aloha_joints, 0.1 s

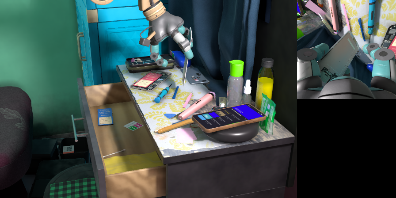R joints -51 58 124 -9 61 -100, 549 598 876, 41 29 -86, -85 47 -25, 88, tips 0 -55 120, 46 27 120, -47 27 120. Torso joints 62. Camera 1159 -273 1224, -58 70 -42, 77 63 -3
[-0.895, 1.005, 2.168, -0.162, 1.065, -1.753, 0.66, 0.000, -0.055, 0.120, 0.046, 0.027, 0.120, -0.047, 0.027, 0.120, 0.062]

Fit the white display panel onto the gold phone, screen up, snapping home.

[-0.922, 1.001, 2.146, -0.236, 1.146, -1.561, 0.64, 0.000, -0.053, 0.120, 0.046, 0.027, 0.120, -0.045, 0.026, 0.120, 0.062]
